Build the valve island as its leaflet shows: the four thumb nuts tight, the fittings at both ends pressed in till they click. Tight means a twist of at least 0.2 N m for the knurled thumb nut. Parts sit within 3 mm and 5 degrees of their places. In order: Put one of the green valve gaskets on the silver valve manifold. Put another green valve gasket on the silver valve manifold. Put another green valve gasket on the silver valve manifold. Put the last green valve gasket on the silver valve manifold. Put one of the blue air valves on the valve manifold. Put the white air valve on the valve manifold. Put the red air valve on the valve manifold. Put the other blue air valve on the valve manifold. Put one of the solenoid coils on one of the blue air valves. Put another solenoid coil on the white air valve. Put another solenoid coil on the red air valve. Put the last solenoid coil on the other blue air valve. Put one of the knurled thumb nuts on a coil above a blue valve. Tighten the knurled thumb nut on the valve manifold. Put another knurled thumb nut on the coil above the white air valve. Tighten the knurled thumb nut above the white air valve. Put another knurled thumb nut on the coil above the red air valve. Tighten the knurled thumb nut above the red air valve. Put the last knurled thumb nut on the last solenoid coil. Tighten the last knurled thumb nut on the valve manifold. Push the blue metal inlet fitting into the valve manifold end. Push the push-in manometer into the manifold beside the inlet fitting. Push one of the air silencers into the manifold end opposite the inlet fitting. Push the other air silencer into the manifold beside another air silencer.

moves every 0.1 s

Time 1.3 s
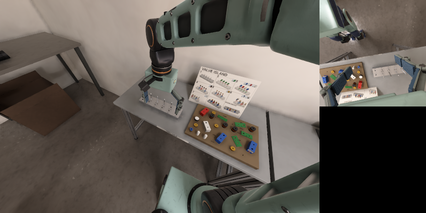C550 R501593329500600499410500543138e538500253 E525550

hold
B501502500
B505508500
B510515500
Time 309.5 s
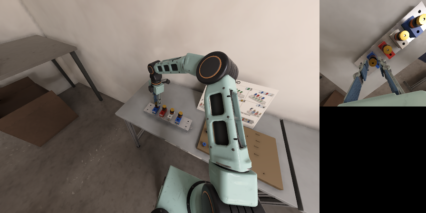C550 R494650387501600499565499424035e543546324 E524550

R500500500499444500500
R500500500499448500500
R500500500500468500500
R500500500500488501500
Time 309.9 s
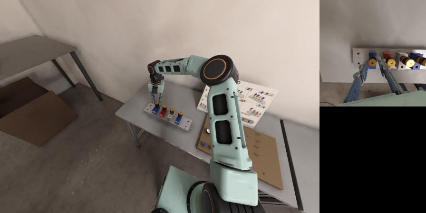C550 R494650387501600499598499482035e547549325 E524550

hold
R500500500500500500482
hold
hold
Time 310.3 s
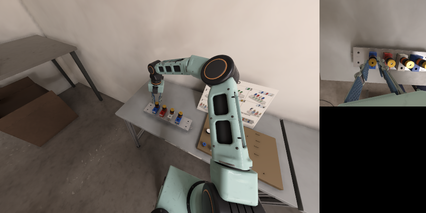C550 R494650387501600499599499484025e547549325 E524550

hold
hold
hold
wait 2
R501500500500523500500
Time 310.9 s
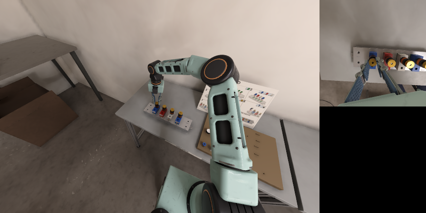C550 R494650387501600499599499484024e547549325 E524550

R501500500500547500500
R501500500500555500500e491492496
R500500500500556499500
R500500500500554499500
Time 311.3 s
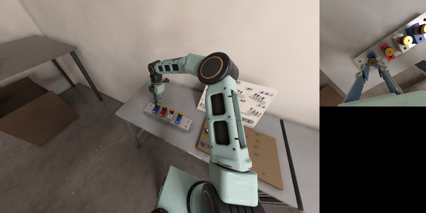C550 R494650387500600499561499421024e543546323 E524550

R500500500501555499500
R500500500500555499500
R500500500500555500500
R500500500500556500500
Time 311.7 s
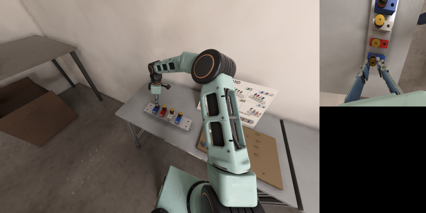C550 R494650387500600499482499402024e537542321 E524550

R500500500500555499500
R500500500500555499500e488496496
R500500500500556499500
R500500500501556500500
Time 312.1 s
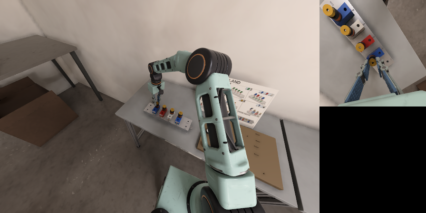C550 R494650387500600499415500447024e532540319 E524550

R500500500501555499500
R500500500500555499500
R500500500500555499500
R500500500500555499500
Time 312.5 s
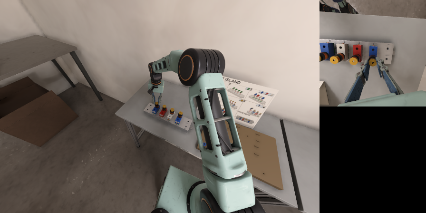C550 R494650387500600499404500527024e525538317 E524550

R500500500500555499500
R500500500500555499500
R500500500500555499500
R500500500500556499500
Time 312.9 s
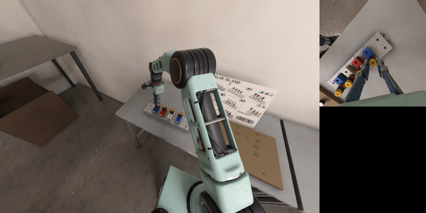C550 R494650388500600499455501589024e519538315 E524550

R500500500500555499500
R500500499500555499500
R500500499500555499500
R500500499500554499500
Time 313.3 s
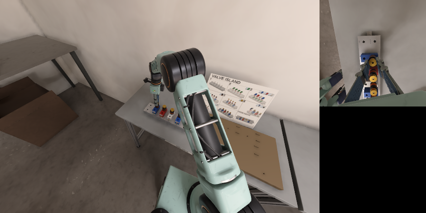C550 R494650387500600499535501594024e513538313 E524550

R500500499500553499500
R500500499500541499500
R500500499500525499514
R500500499500505499510
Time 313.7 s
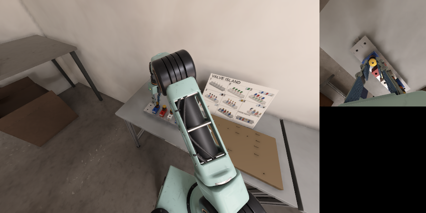C550 R494650387500600499583500557026e508539311 E524550

R500500500500486499500
R501500501500466500500
R501500500500451500500
R500500500500446500500e518497506
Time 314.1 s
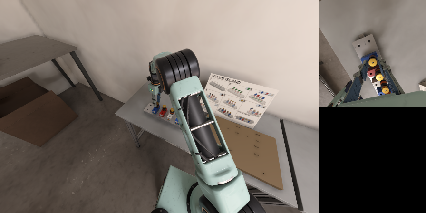C550 R494650387501600499550500587035e511538312 E524550

R499499500500445500500
R500499501499445500500
R500500500499445500500
R500501500500446501500
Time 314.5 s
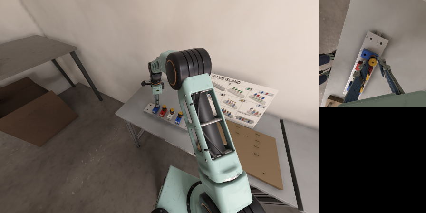C550 R494650387501600499471501596035e518538315 E524550

R500500500500445501500
R501500500499445500500
R500500500499445500500
R500500500500445500500
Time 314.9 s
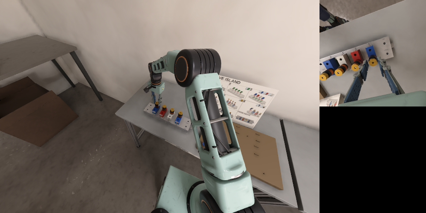C550 R494650387501600499410501543035e524538317 E524550

R500500500500445500500
R500500500499445500500
R500500501499446500500
R500500500500446500500
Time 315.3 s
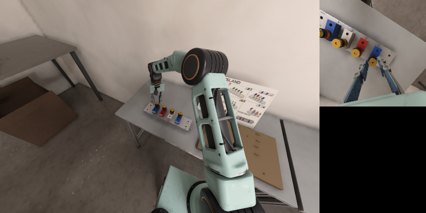C550 R494650387501600499407501463035e530540319 E524550

R500500500500445501500
R500500500499445500500
R501500500499446500500
R500500500500445500500
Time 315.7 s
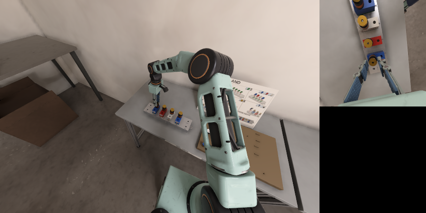C550 R494650387501600499465499406035e536542321 E524550

R500501500500445500500e516508506
R500500500500445500500
R501500500499446500500
R500500500499446500500
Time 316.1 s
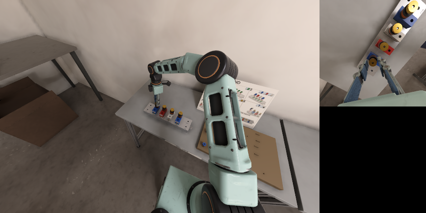C550 R494650387501600499545499411035e542545323 E524550

R500500500500445500500
R500501500500445501500
R500500500500446500500
R500500500500445500500
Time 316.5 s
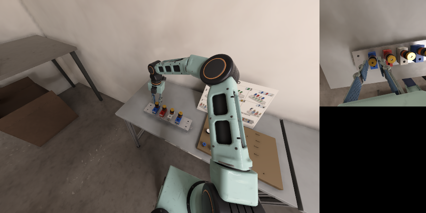C550 R494650387501600499596499471035e547549325 E524550

R499500500499444500500
R501500500499444500500e512513505
R500501500500449500500
R500501500500469500500
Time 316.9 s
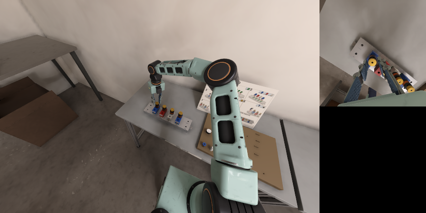C550 R494650387501600499587500550035e551553327 E524550

R500500500500488500500
hold
R500500500500500500482
hold
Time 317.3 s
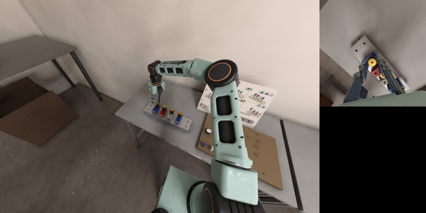C550 R494650387501600499581500559035e551554327 E524550

hold
R501500501500501500500
hold
hold
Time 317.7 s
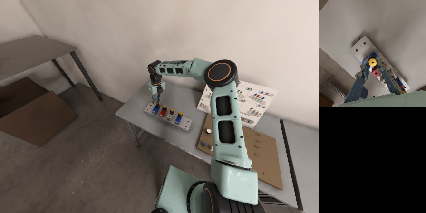C550 R494650387501600499581500558024e551554327 E524550

hold
hold
R501500500500523500490
R501500500500546500500
R501500500501555500500
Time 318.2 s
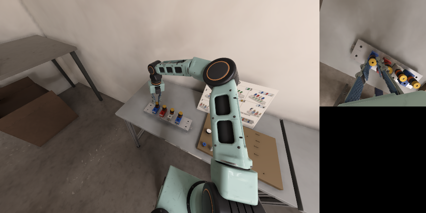C550 R494650387500600499596500529024e550552326 E524550

R501500501501555500500
R501500501500556500500
R501500501500555499500e490493496
R501499500500555499500
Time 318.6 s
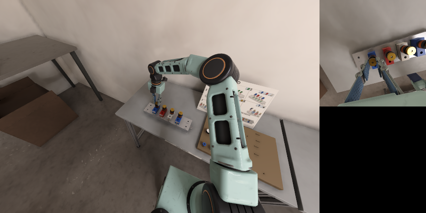C550 R494650387500600499586500449024e546548324 E524550

R501499500500556499500
R501499500500555499500
R501499500500555499500
R501499500500555499500
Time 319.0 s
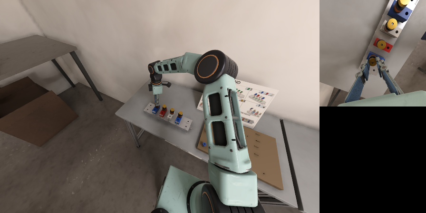C550 R494650387500600499511499401024e541544322 E524550

R501499500500555499500
R501499500500555499500
R501499500500556499500
R501499500500554499500
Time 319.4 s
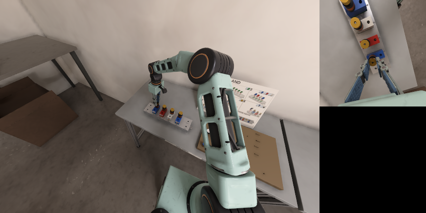C550 R494650387500600499434500425024e534541320 E524550

R501499500500555499500
R501499500500555499500
R501499499500555499500
R500499499500555499500e488497496
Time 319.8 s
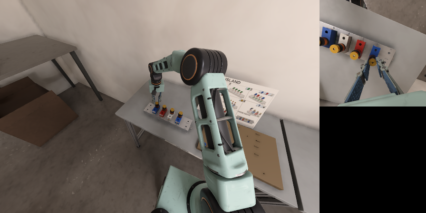C550 R494650387500600499400500498024e528539318 E524550

R500499499500555499500
R500499499500554499500
R500499499500554499500
R500499499500554499500
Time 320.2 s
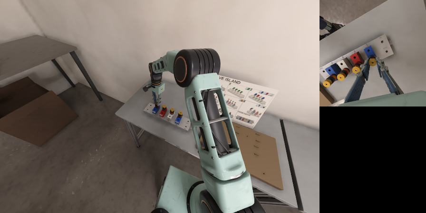C550 R494650387500600499431501572024e523538316 E524550

R500499499500555499500
R500499499500555499500
R500499499500554499500
R500499499500555499500
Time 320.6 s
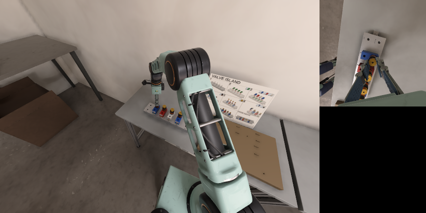C550 R494650387500600499506501600024e516538314 E524550

R500499499500554499500
R500499499500554499500
R500499499500552499500
R500499500500540499500
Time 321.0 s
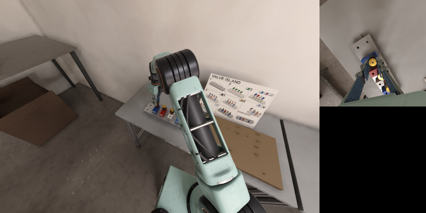C550 R494650387500600499575500567024e510539312 E524550

R500499500500526499515
R500499500500505500510
R500499500500485500500
R500501499500465500500
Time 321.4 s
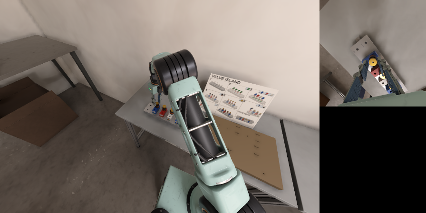C550 R494650388500600499573500569035e509539312 E524550

R500500500500452500500
R501500500500446500500
R501500501500444500500
R500500500500444500500
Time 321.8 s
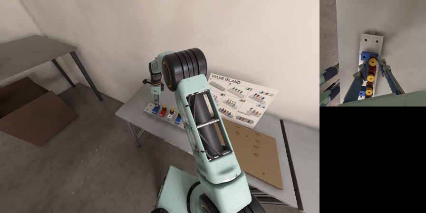C550 R494650387501600499511501599035e514538313 E524550

R500500500500444500500
R500500500500444500500
R500500500499445500500
R500500500499445500500e519502507
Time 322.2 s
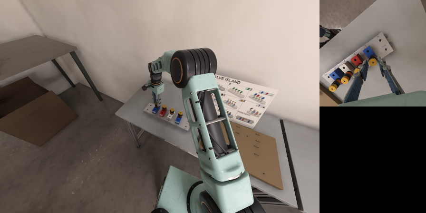C550 R494650387501600499426501567035e520538315 E524550

R500500500499444501500
R501500500500445501500
R500500500500446500500
R499500500500446500500
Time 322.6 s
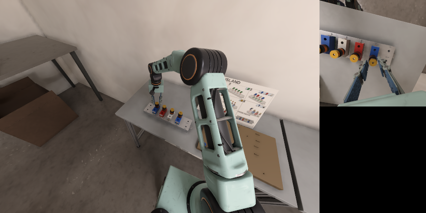C550 R494650387501600500400501491035e528539318 E524550

R500500501499445500500
R501500500499445500500
R500500500500444500500
R500500500500444500500
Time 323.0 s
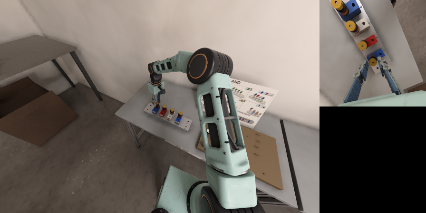C550 R494650387501600500440500420035e534541320 E524550

R500500500500445500500
R500500500499445500500
R500500500499445500500
R500500501500444500500
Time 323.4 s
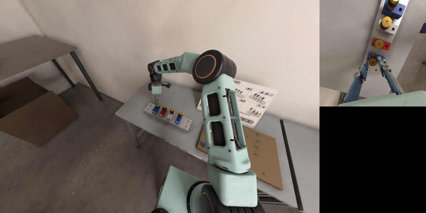C550 R494650388501600499519499402035e539543322 E524550

R500501500500445500500
R500501499500445500500
R501500500500445500500e515510505
R500500500499444500500
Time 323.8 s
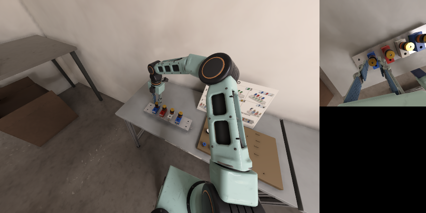C550 R494650387501600500585499448035e545547324 E524550

R500500501499449500500
R500500500500468500500
R500500499500489500500
hold
